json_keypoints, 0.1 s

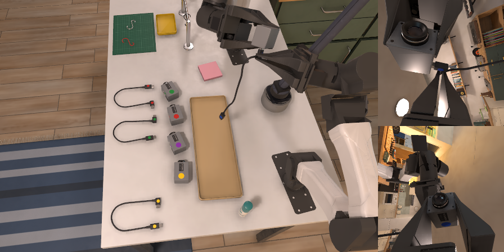R 142 47 388, -43 84 32, -33 -47 82, 45. L 188 100 386, 92 -37 11, 29 47 -84, 6. Camera 453 488 859, -12 -47 -87, -97 24 1
{"right": {"points": [193.5, -54.1, 349.7, 152.5, 62.6, 361.6, 131.4, 32.0, 414.4]}, "left": {"points": [77.0, 144.5, 373.3, 191.3, 105.9, 375.7, 184.0, 94.0, 397.1]}}

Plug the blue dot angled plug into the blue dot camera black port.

{"right": {"points": [192.9, -54.1, 351.0, 149.9, 60.0, 367.6, 132.4, 34.1, 411.9]}, "left": {"points": [75.8, 144.1, 376.7, 189.2, 103.9, 381.8, 183.5, 95.1, 398.8]}}
